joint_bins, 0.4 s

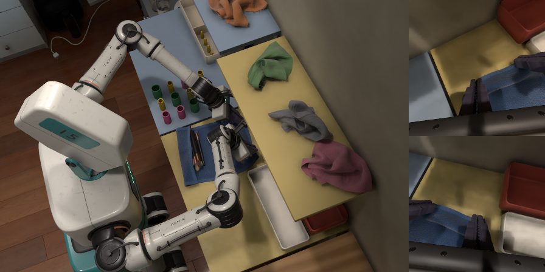R joints 95 1 -115 82 67 -59 87, 567 53 44, 49 7 -87, 10 -99 -2, 3. L joints 98 44 -120 101 -111 41 -133, 573 180 41, 45 -21 -87, -38 -93 3, 4. Torso joints 302. Base. Camera 267 -600 1515, 9 46 -88, 93 -35 -9

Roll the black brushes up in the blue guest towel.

120 123 125 112 126 132 120 0 120 119 128 112 129 123 123 0 128 128 128 128
